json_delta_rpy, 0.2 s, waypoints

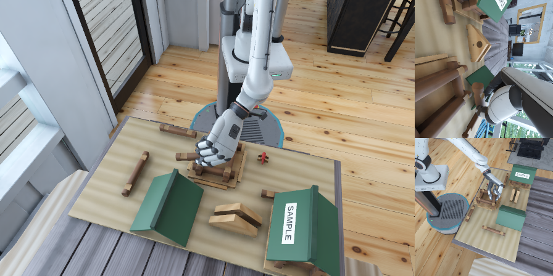R 641 -291 126, -18 -71 -68, 98 -14 -11, 6, tips 22 47 176, 22 85 177, 9 64 89, -14 60 80, -31 59 72. Base. Camera 1177 -322 872, -63 7 -77, 10 99 0

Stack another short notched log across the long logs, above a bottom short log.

{"arm": {"position": {"x": 7.7, "y": 25.5, "z": -6.2}, "rotation": {"roll": -3.1, "pitch": -1.3, "yaw": -5.0}, "grip": 0.00, "thumb": {"thumb_x": 1.0, "thumb_y": 12.9, "thumb_z": -3.7}, "index": {"index_x": 1.9, "index_y": -12.6, "index_z": -4.2}, "middle": {"middle_x": -0.1, "middle_y": 0.0, "middle_z": -0.1}, "ring": {"ring_x": -0.7, "ring_y": -0.3, "ring_z": 0.4}, "little": {"little_x": 0.8, "little_y": -0.4, "little_z": 0.5}}, "base": {"forward": 0.5, "left": -0.1, "turn_left": 0.0}}
